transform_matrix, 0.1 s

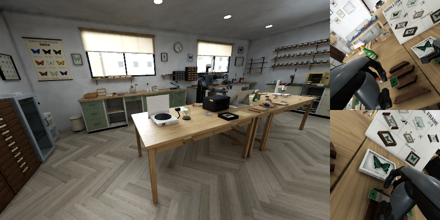R 610 32 771, 0 -1 -100, 96 -30 0, 18, tips 17 23 107, 26 70 109, 6 44 75, -13 40 67. L 496 249 957, 0 1 -100, -98 -20 0, 8, tips 17 -29 108, 25 -61 109, 6 -45 65, -13 -42 58. Base. Camera 2182 -1974 1309, -88 36 -30, 39 92 -4
right matrix: 0.296 0.955 0.001 0.610 0.955 -0.296 -0.005 0.032 -0.005 0.002 -1.000 0.771; gripper: 0.018; thumb: 0.017 0.023 0.107; index: 0.026 0.070 0.109; middle: 0.006 0.044 0.075; ring: -0.013 0.040 0.067
left matrix: 0.197 -0.980 0.003 0.496 -0.980 -0.197 0.005 0.249 -0.005 -0.004 -1.000 0.957; gripper: 0.008; thumb: 0.017 -0.029 0.108; index: 0.025 -0.061 0.109; middle: 0.006 -0.045 0.065; ring: -0.013 -0.042 0.058
base: 0.000 0.000 0.000

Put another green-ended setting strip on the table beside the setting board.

right matrix: 0.296 0.955 0.001 0.609 0.955 -0.296 -0.005 0.033 -0.005 0.002 -1.000 0.760; thumb: 0.017 0.022 0.107; index: 0.026 0.070 0.108; middle: 0.006 0.043 0.075
left matrix: 0.197 -0.980 0.003 0.496 -0.980 -0.197 0.005 0.249 -0.004 -0.004 -1.000 0.957; gripper: 0.000; thumb: 0.018 -0.033 0.106; index: 0.025 -0.056 0.107; ring: -0.013 -0.041 0.059
